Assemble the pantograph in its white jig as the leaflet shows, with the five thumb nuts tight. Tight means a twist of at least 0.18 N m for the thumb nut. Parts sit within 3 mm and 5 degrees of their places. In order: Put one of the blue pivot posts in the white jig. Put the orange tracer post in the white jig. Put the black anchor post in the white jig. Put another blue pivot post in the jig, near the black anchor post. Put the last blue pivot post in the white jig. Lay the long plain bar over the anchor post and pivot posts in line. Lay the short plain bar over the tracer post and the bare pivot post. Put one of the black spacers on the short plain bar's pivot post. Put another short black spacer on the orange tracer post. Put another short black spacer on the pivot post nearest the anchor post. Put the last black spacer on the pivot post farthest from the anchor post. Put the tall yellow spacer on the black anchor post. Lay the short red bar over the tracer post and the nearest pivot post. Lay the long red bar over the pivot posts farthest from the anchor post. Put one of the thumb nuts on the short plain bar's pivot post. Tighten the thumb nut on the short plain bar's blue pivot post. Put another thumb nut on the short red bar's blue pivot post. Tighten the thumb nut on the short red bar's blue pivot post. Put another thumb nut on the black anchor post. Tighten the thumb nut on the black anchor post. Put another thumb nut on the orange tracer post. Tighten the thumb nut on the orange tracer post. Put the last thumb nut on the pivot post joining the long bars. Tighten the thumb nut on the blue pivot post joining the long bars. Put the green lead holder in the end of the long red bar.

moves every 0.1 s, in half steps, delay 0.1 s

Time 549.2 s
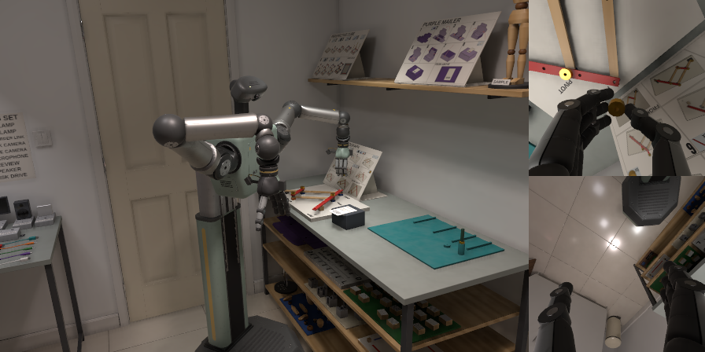C515 R497625572500600500553501585126t500425645i523574647m500574647r477574647e425547564 L601661824499600500543501590021t500520646i523486647m500481647r477486647e532568818

L482564497501494497500m500504499r500499500
L485556499
L487540498499496498500
L491524497
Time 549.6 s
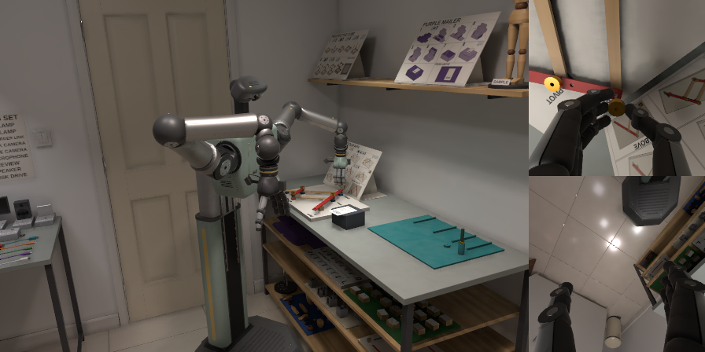C515 R497624573500600500553501585126t500425645i523574647m500574647r477574647e425547564 L598675824500600500539500592021t500520645i523486647m500481647r477485646e532569818

hold
Lt500497499m500505498
hold
hold
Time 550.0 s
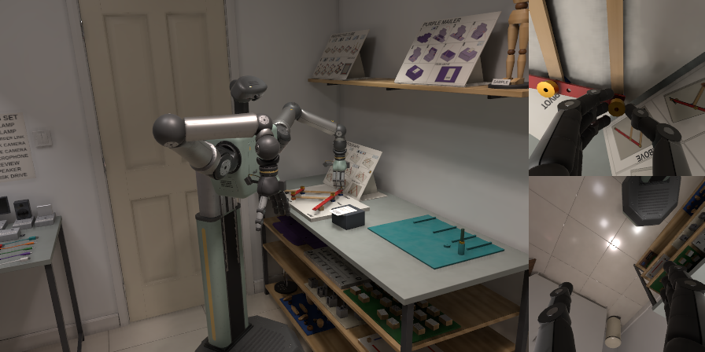C515 R497625572500600500553501585126t500425645i523574647m500574647r477574647e425547564 L597677824500600500539500592021t500520645i523486647m500482647r477485646e532570818

L498498501
L498500501502500499500r500501500
L498504501m500505499
L498506501t500496499
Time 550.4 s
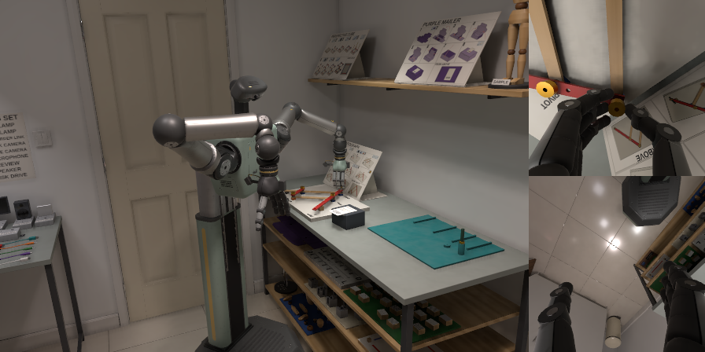C515 R497624573500600499553501585126t500425645i523574647m500574647r477574647e425547564 L597678824500600501539499592021t500520645i523486647m500482647r477485646e532570818

L497506499
L497506499
L497504499t500497499
Lt500498499m500504499r500499500
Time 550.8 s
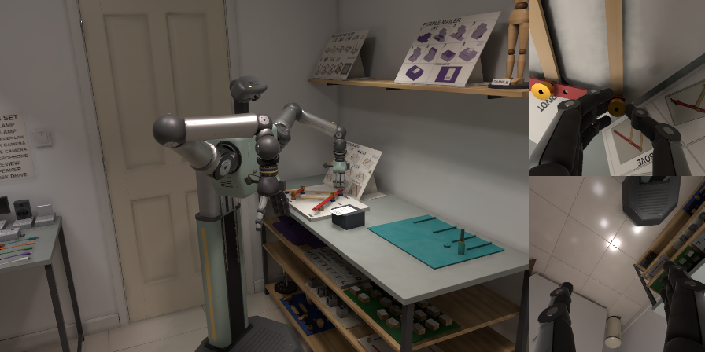C515 R497624572500600500553501585126t500425645i523574647m500574647r477574647e425547564 L597679824500600501539499592021t500520645i523486647m500481647r477486646e532570818

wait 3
L498500501t500496499m500505498r500501500
Li500501499m500506498
Lt500495499
hold
Lm500505499
L496498501500506500500t500496499
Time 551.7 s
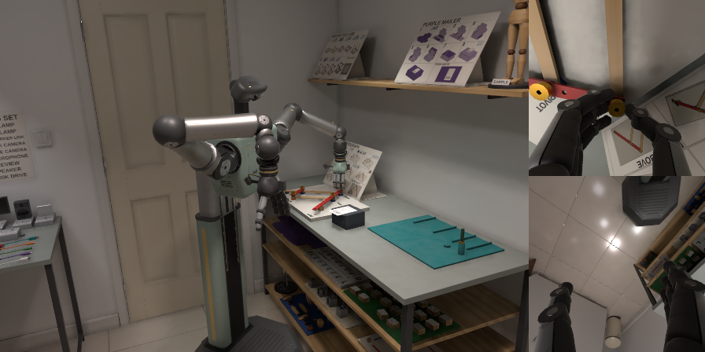C515 R497625572500600500553501585126t500425645i523574647m500574647r477574647e425547564 L597680824500600501539499592020t500520645i523488646m500482647r477486646e533571818

L496498501500540500500
L496500499500578500500t500497499m500505499
L497500499500594500500i500499501r500499500
L498498501500598500500t500498499m500504499
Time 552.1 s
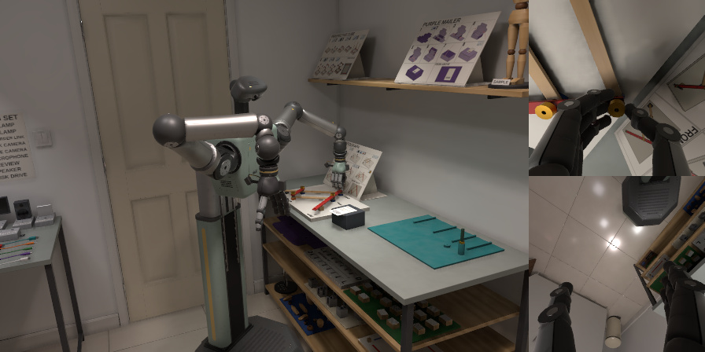C515 R497625572500600500553501585126t500425645i523574647m500574647r477574647e425547564 L597680824500600501577499564021t500520645i523487646m500481647r477486646e534568817

L498498501500598500500e506488494
L496500501500596500500
L496500501500598500500t500497499m500505498
L497498499499600498500t500496499i500501499m500506498r500501500
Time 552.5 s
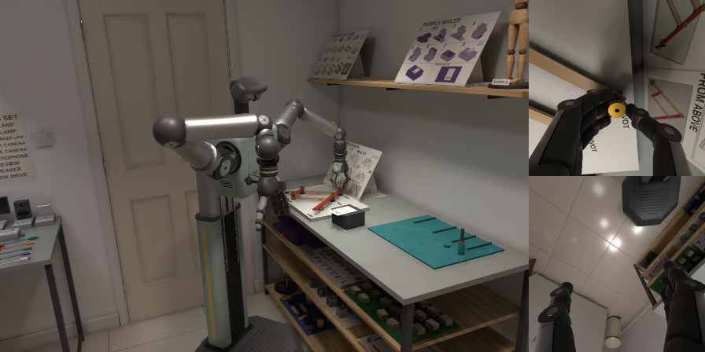C515 R497625572500600500553501585126t500425645i523574647m500574647r477574647e425547564 L597680825500600501600500506022t500521645i523486647m500482647r477485646e535566816

L497498499499598498500t500494498
L497498499500598500500e510484491
L497498499500596500500m500506498
L498498501499598498500t500494498i500501500r500501499
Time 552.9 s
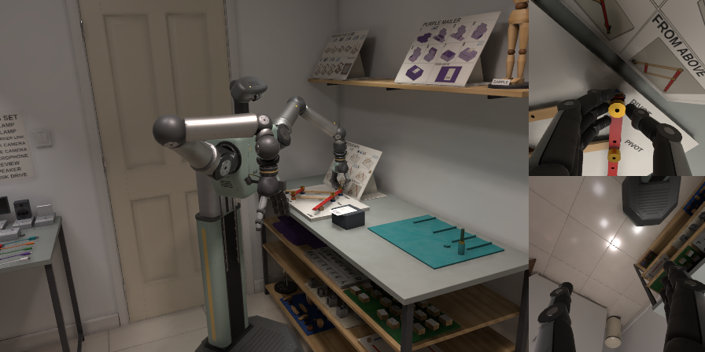C515 R497624572500600499553501585126t500425645i523574647m500574647r477574647e425547564 L598680825500600501572501431021t500520645i523488646m500482647r477486646e538561813

L496498501499598498500t500493498m500507498
L496498499500592500500t500495499m500505499
L496498499500556500500t500498500m500502500r500500501e507496496
L498498501500520500500t500501500i500499500m500499500r500499501
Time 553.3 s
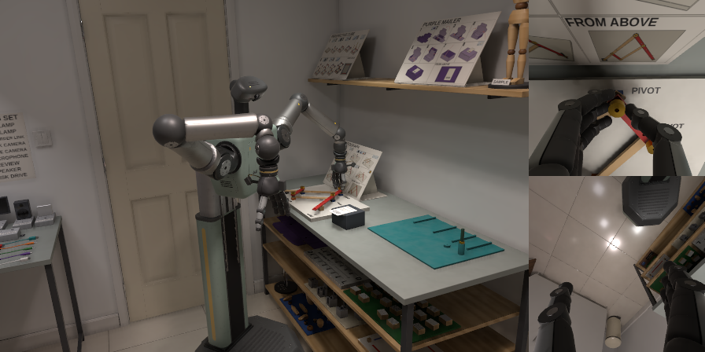C515 R497625572500600500553501585126t500425645i523574647m500574647r477574647e425547564 L598680824500600500520501402021t500520645i523488646m500481647r477487646e541557811

Li500498500r500498501
Lt500501500r500498500
Lt500501500i500497500m500499500r500497500
Lt500503500i500496500m500497500r500496500
Lt500506499i500491500m500495499r500492500
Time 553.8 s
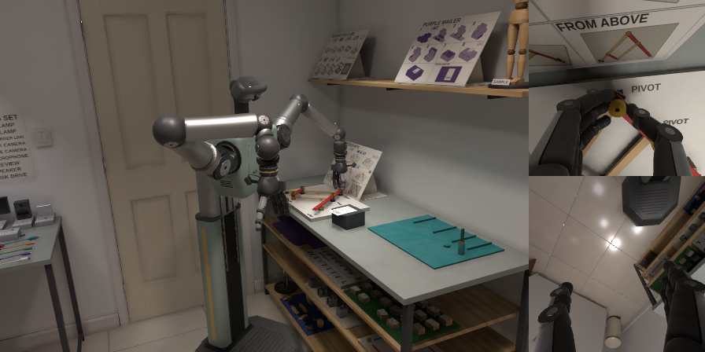C515 R497625572500600500553501585126t500425645i523574647m500574647r477574647e425547564 L598680825500600500518500402024t500522645i523486646m500480647r477484646e541558811

Lt500506499
L497498499t500503500i500493501
Lt500500501m500499500
Lt500499500
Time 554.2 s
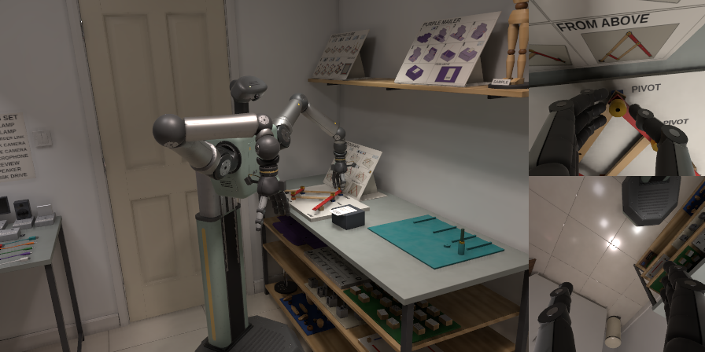C515 R497624573500600500553501585126t500425645i523574647m500574647r477574647e425547564 L598680825500600500518500402033t500527645i523478646m500476646r477477646e541558811

Lr500499500
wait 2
L498498501500456500500
L498498501500412500500
L498498501500394500500
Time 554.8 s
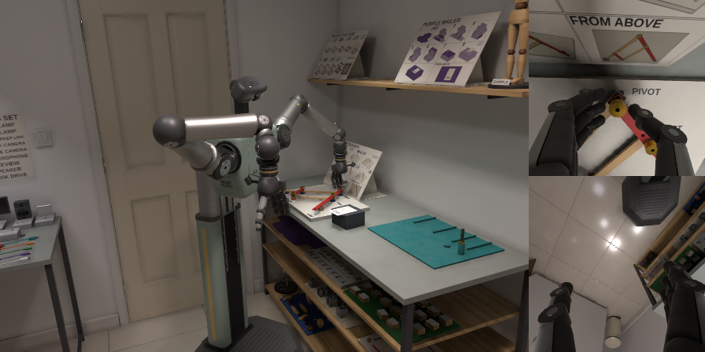C515 R497625572500600500553501585126t500425645i523574647m500574647r477574647e425547564 L598680825500600500548500412033t500526645i523477647m500476646r477476646e539559812

L498498501502392499500
L499498498502394499500
L499498498500396500500e488526515
L498498501500394500500
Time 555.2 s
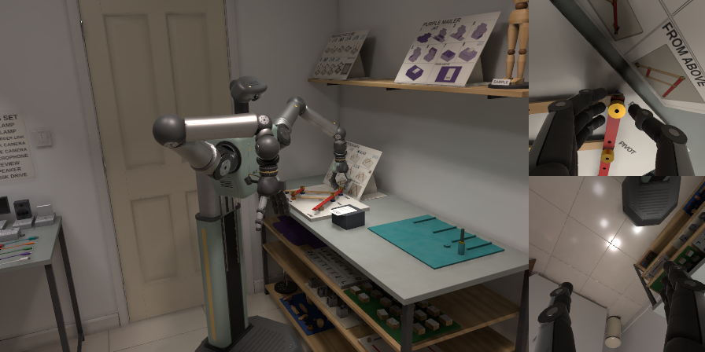C515 R497624572500600500553501585126t500425645i523574647m500574647r477574647e425547564 L598680825500600501596500473033t500526645i523477647m500476646r477476646e537564815

L498498501500394500500
L498498501500394500500
L498496501500394500500
L498498501500392500500
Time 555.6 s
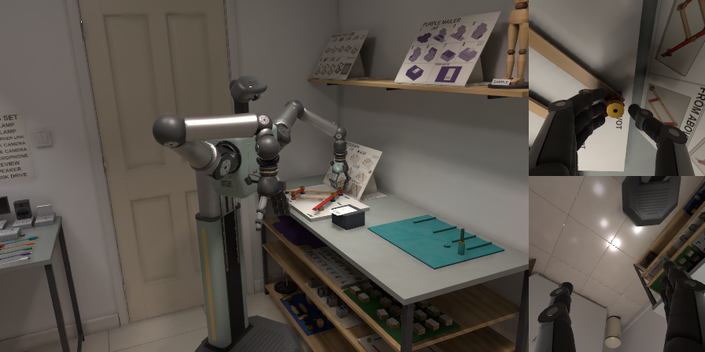C515 R497624572500600500553501585126t500425645i523574647m500574647r477574647e425547564 L598680825500600501586499550033t500526645i523477647m500476646r477476646e535567817

L498498501500394500500e492524509
L497496499500394500500
L496496499500394500500
L496498499500394500500
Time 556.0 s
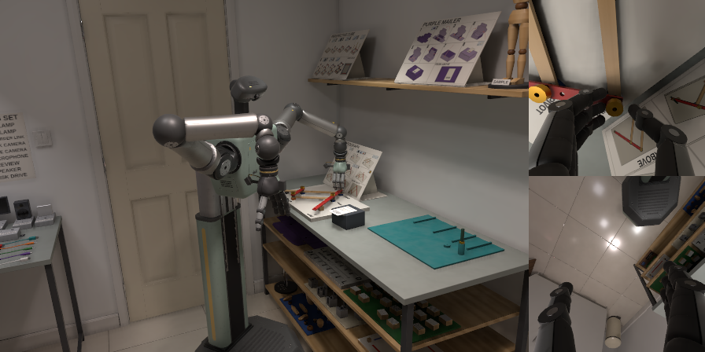C515 R497624573500600500553501585126t500425645i523574647m500574647r477574647e425547564 L598680825500600501524499597033t500526645i523477647m500476646r477476646e533571819

L497498499500394500500
L498498501500394500500e496522506
L498498501498394501500
L497498499498394501500
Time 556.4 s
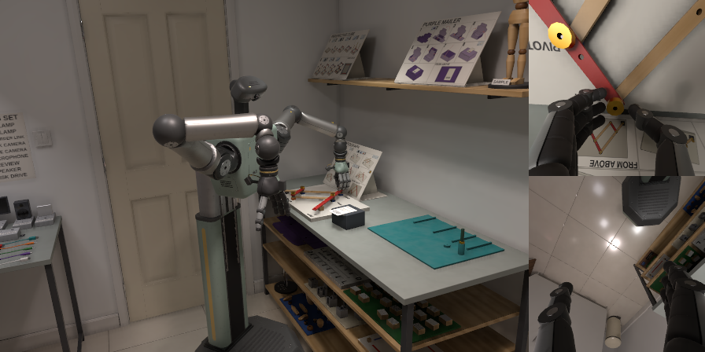C515 R497625572500600500553501585126t500425645i523574647m500574647r477574647e425547564 L598680825500600501456499590033t500526645i523477647m500476646r477476646e532574819

L497498499500394500500
L497498499500394500500
L497496497500392500500e493518504
L497496497500394500500
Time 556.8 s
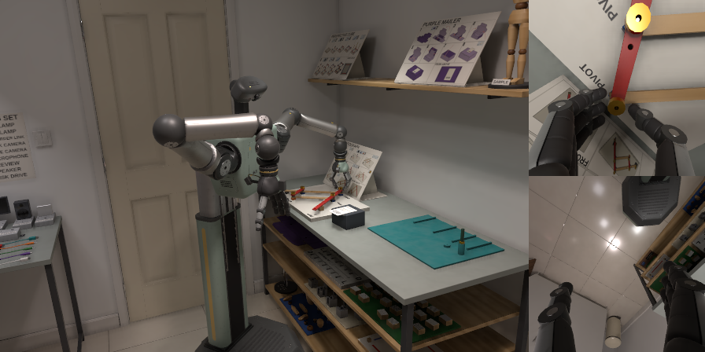C515 R497624572500600500553501585126t500425645i523574647m500574647r477574647e425547564 L598680825500600500405499531033t500526645i523477647m500476646r477476646e531577820

L497498499500394500500
L498498501500394500500e502498499
L499498498500394500500t500498500i500502500m500501500r500501500
L499498498500394500500t500495500i500505500m500505500r500504500
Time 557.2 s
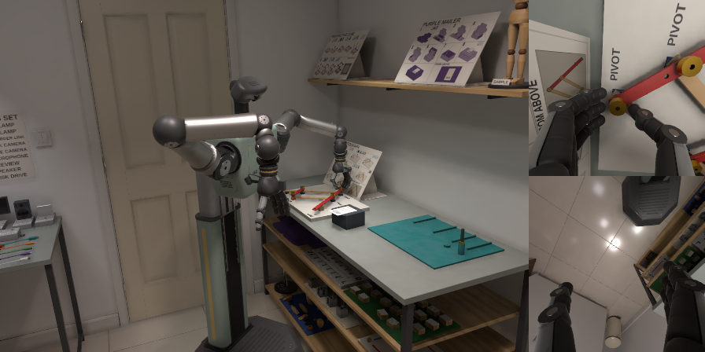C515 R497624573500600499553501585126t500425645i523574647m500574647r477574647e425547564 L597680825500600500411500454033t500526645i523477647m500476646r477476646e530579821

L499498498500400500500
L497498499500436500500t500495500i500505500m500505500r500504500
Lt500495500i500504500m500505500r500504500
Lt500501500r500504500
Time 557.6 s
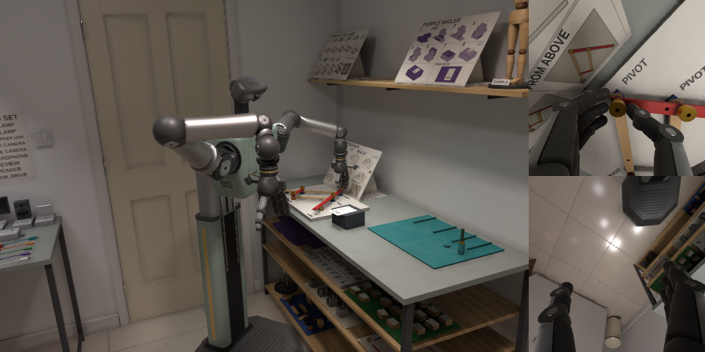C515 R497624572500600500553501585126t500425645i523574647m500574647r477574647e425547564 L598680824500600500451500413023t500521645i523482647m500481647r477480646e530581821

Lt500497499m500501500r500501500
L498498501500508500500t500492497i500503499m500503499r500502499
L496498501500546500500t500486495i500505498m500505498r500504498
L496498501499586498500e498496501
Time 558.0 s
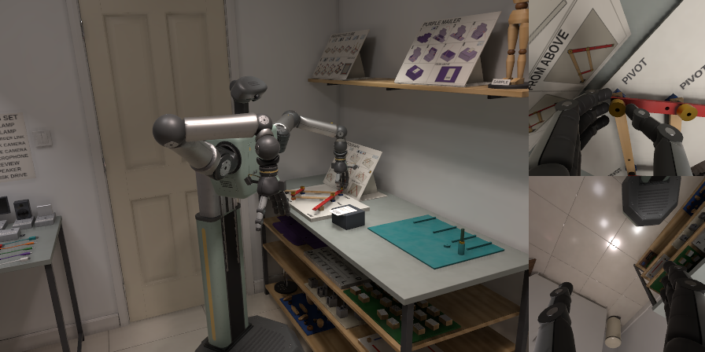C515 R497625572500600500553501585126t500425645i523574647m500574647r477574647e425547564 L598680824499600500445500416021t500520645i523485646m500482647r477483646e530581821

L496498501499606498500i500504499m500507498r500504499
L499498503500610500500m500509497
L499498503500610500500
L499498503500612500500i500501499r500501500
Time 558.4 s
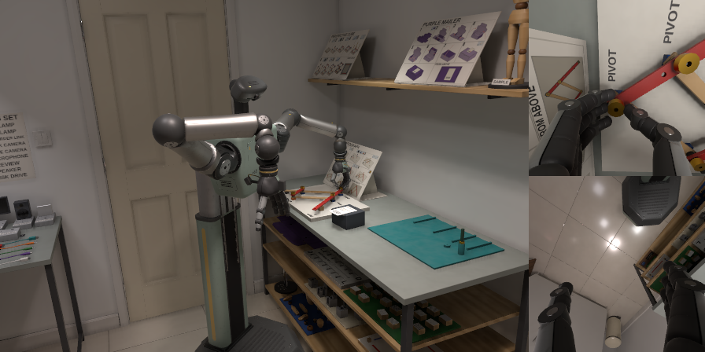C515 R497625572500600499553501585126t500425645i523574647m500574647r477574647e425547564 L597680824499600500401499488020t500518644i523489645m500481647r477487645e531578820

L499498503499612498500
L501496502499610498500t500490497i500501500
L501496502502612499500e507488496
L501498502502612499500t500491497m500510497
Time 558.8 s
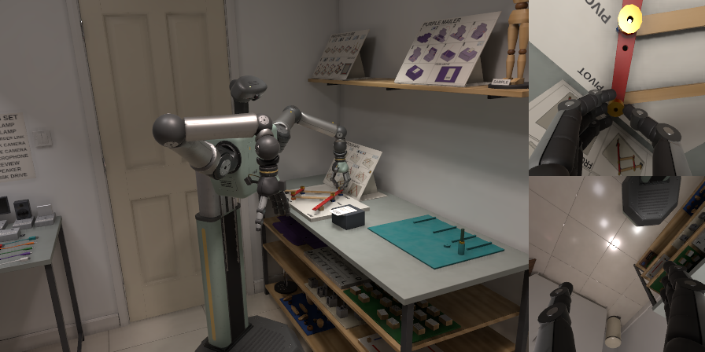C515 R497625572500600500553501585126t500425645i523574647m500574647r477574647e425547564 L597680825499600501424499565020t500517644i523490645m500480647r477488645e532574819

L501498502500610500500
L500498500500610500500t500493498i500499501m500509498
L500498500499610498500t500494498i500499500m500508498r500499501
L500498500499610498500
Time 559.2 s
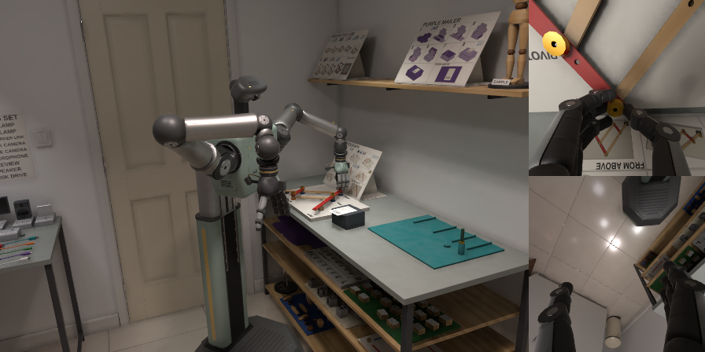C515 R497625572500600499553501585126t500425645i523574647m500574647r477574647e425547564 L598680825499600501496499600020t500517644i523490645m500480647r477487645e534570818

L500498500500610500500t500495499i500499500e506486494
L497498499500610500500t500496499i500498501m500508498r500499500
L499498498500610500500m500507498r500499500
L497498499501610497500t500497498
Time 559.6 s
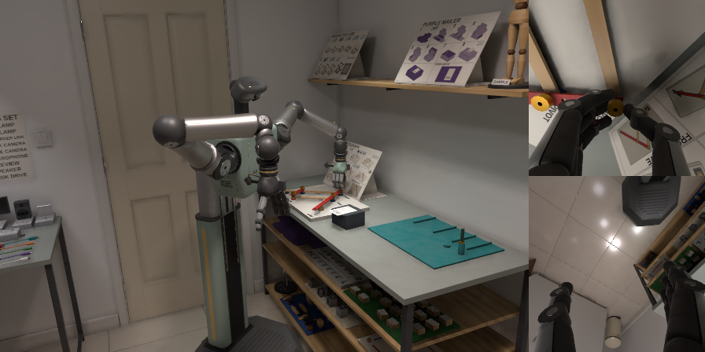C515 R497624573500600499553501585126t500425645i523574647m500574647r477574647e425547564 L598680825499600501570500571021t500518645i523488646m500480647r477486645e536566816

L497498499499610498500t500497499i500499500r500498500
L497498499500610500500t500498499i500499500e510484491
L497498499500610500500t500496499m500508498r500499500
L497498499499608498500t500494498i500501500m500509498r500501500
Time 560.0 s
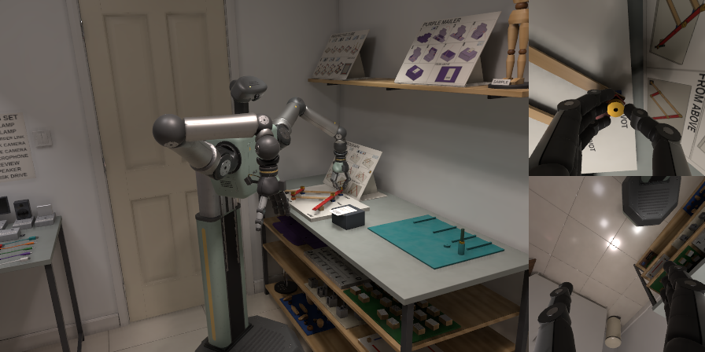C515 R497625572500600500553501585126t500425645i523574647m500574647r477574647e425547564 L598680824500600501600501496021t500519645i523487646m500480647r477485645e538562814

L496498499499608498500t500493498r500502500
L496498499499610498500
L496500499500612500500e515484487
L496500499500610500500t500494498m500507498
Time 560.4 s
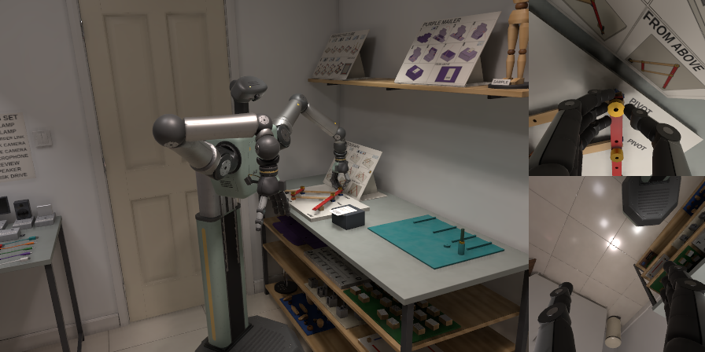C515 R497624572500600499553501585126t500425645i523574647m500574647r477574647e425547564 L598680824500600501565501424020t500518645i523488646m500481647r477486645e541558811

L496500499499608498500t500495498r500499500
L496500499499604498500t500497499i500499500m500505498
L496498499500566500500t500499500i500499500m500502500r500499500
L498498501500522500500t500501500m500499500
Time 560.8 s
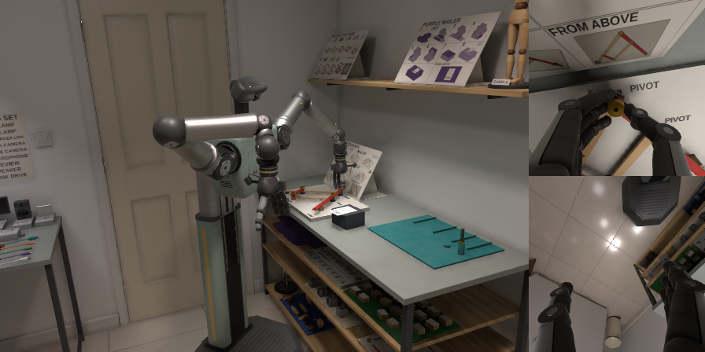C515 R497625572500600499553501585126t500425645i523574647m500574647r477574647e425547564 L598680824500600501506501400021t500519645i523488646m500481647r477486645e544554808

L498500501
Lt500501500i500499500m500499500r500499500
Lt500501500i500498500m500499500r500498500
Lt500503500i500496500m500497500r500496500
Lt500507500i500491501m500495500r500493501
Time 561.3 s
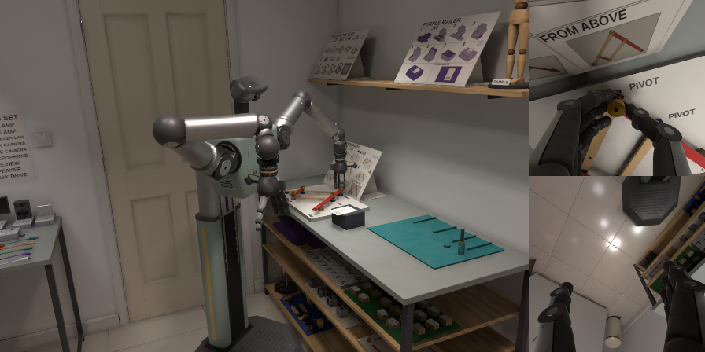C515 R497624572500600499553501585126t500425645i523574647m500574647r477574647e425547564 L598680824500600501502501400024t500521645i523487646m500479647r477484645e544554807

Li500491501m500497500r500493501
Lt500503500
Li500496500m500500499
Lr500498500
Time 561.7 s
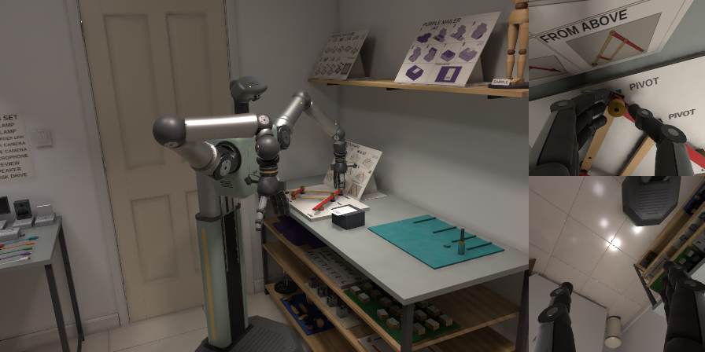C515 R497624572500600500553501585126t500425645i523574647m500574647r477574647e425547564 L598680824500600501502501400033t500526645i523479647m500476647r477478646e544554807

hold
Li500499500
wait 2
L498498501500456500500
L498496501500410500500
L498496501500392500500e480524521
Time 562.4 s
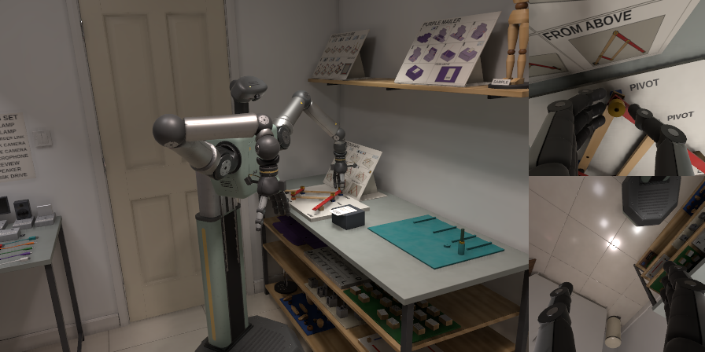C515 R497625572500600500553501585126t500425645i523574647m500574647r477574647e425547564 L598680824500600501524501403033t500526645i523476646m500476646r477476646e543555809

L498498501500394500500
L499500498500394500500
L500498500500394500500
L498498501500394500500
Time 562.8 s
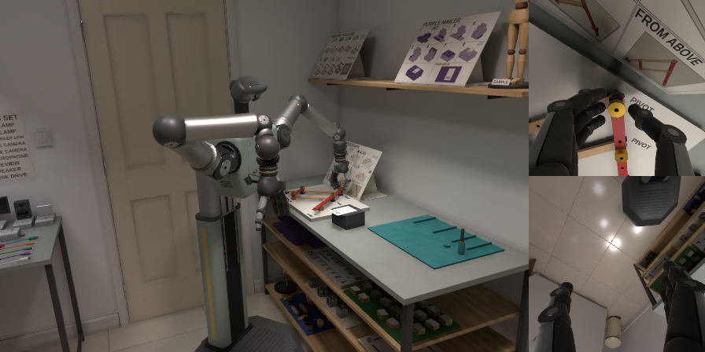C515 R497624573500600500553501585126t500425645i523574647m500574647r477574647e425547564 L598680824500600501582500442033t500526645i523476646m500476646r477476646e540559812

L498498501501392502500
L498498501501392502500
L498498501500392500500e487522513
L498496501500392500500
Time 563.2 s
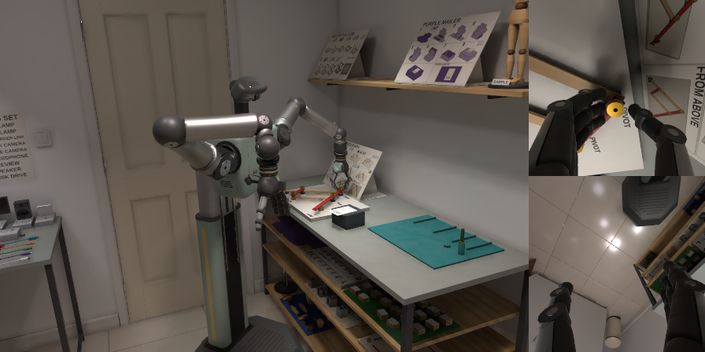C515 R497625572500600500553501585126t500425645i523574647m500574647r477574647e425547564 L598680825500600501596500529033t500526645i523476646m500476646r477476646e536564815

L498496501500394500500
L496498499500392500500
L497498499500392500500e490522509
L498498501501392502500
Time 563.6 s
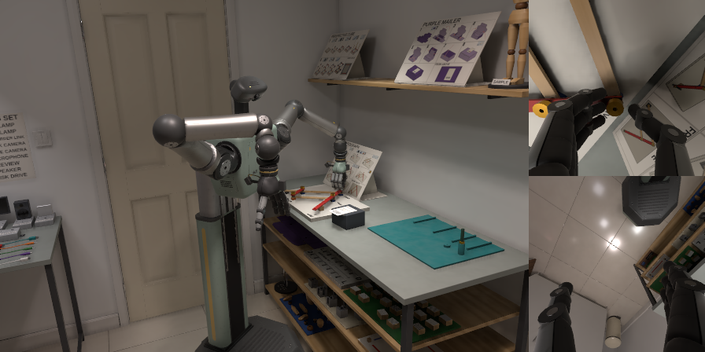C515 R497624572500600500553501585126t500425645i523574647m500574647r477574647e425547564 L598680825500600501554499584033t500526645i523476646m500476646r477476646e535567817

L498498501500392500500
L496498499500392500500
L496496499500392500500
L497496499500394500500e492520507
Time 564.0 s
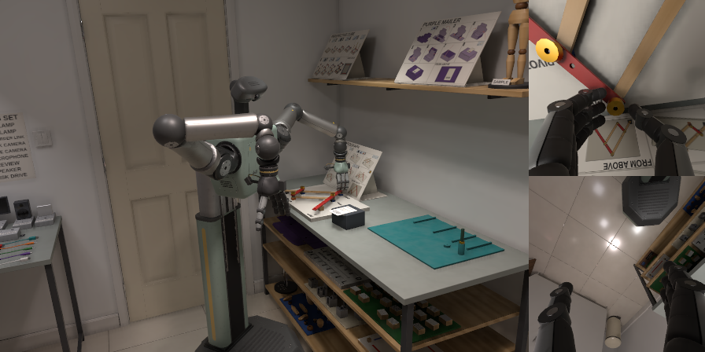C515 R497624573500600500553501585126t500425645i523574647m500574647r477574647e425547564 L598680825500600501467499595033t500526645i523476646m500476646r477476646e533572819

L497498499500392500500
L498498501500392500500
L496498501500392500500
L497498499500392500500
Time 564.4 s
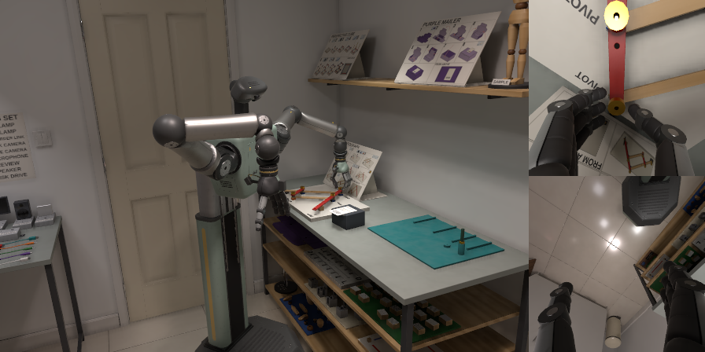C515 R497624572500600500553501585126t500425645i523574647m500574647r477574647e425547564 L598680825500600501409499542033t500526645i523476646m500476646r477476646e531575820

L497498499500392500500e494522506
L499498498500392500500
L499498498499392498500t500497499i500501500m500501500r500501500
L497498499500392500500t500494499i500505500m500504500r500504500
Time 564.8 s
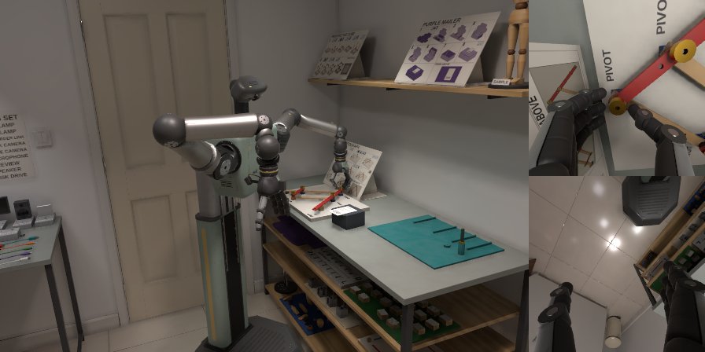C515 R497624572500600499553501585126t500425645i523574647m500574647r477574647e425547564 L598680825500600501407500463033t500526645i523476646m500476646r477476646e530579821

L497496499500400500500t500494500
L497498499500436500500m500504500r500504500
L497498499t500501500i500505500m500504500r500504500
Lm500504500r500504500
